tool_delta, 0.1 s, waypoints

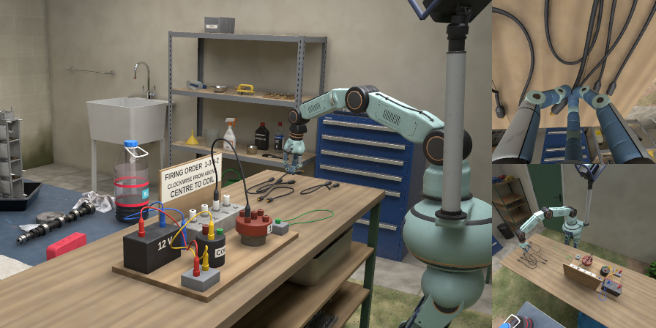R 221 576 2274, -7 99 12, -61 -14 78, 0, tips 0 -14 147, 6 2 149, -4 1 148. Base. Camera 1491, 1 24 97, 100 -3 0

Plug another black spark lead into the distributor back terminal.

R499507441496507502560t500537472i455475447m543476448 B500500500
